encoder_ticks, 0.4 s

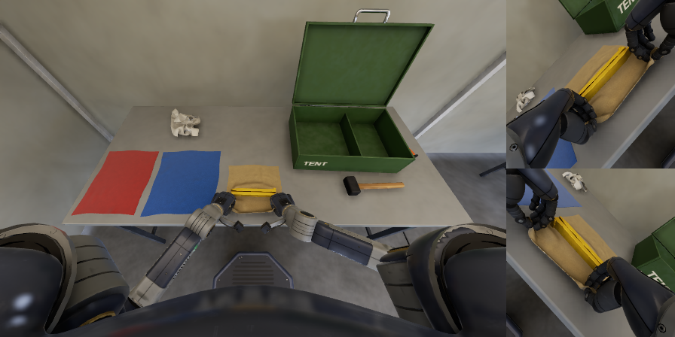R joints 82 39 -143 111 -13 -54 62, 343 -94 15, 6 3 -100, 96 27 6, 1, tips 16 43 120, 21 57 123, 4 60 124, -13 60 121, -28 62 110. L joints -41 -25 12 111 -7 -47 19, 348 97 14, 6 -2 -100, -96 29 -7, 0, tips 17 -44 119, 21 -57 123, 4 -60 123, -13 -61 122, -28 -63 109. Torso joints 636. Base. Head 0 57. Camera 102 0 704, 54 0 -84, 0 -100 0
2986,2493,420,3312,1900,1430,2757,1,16,43,120,21,57,123,4,60,124,-13,60,121,-28,62,110,1576,1769,2184,3307,1969,1511,2261,0,17,-44,119,21,-57,123,4,-60,123,-13,-61,122,-28,-63,109,636,0,0,2048,2048,2697

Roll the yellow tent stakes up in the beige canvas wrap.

2986,2493,420,3312,1899,1431,2758,22,15,29,125,21,64,125,4,65,125,-13,64,122,-27,67,110,1576,1768,2184,3307,1969,1513,2261,15,15,-29,124,21,-64,125,4,-64,125,-13,-65,122,-28,-67,109,636,0,0,2048,2050,2696
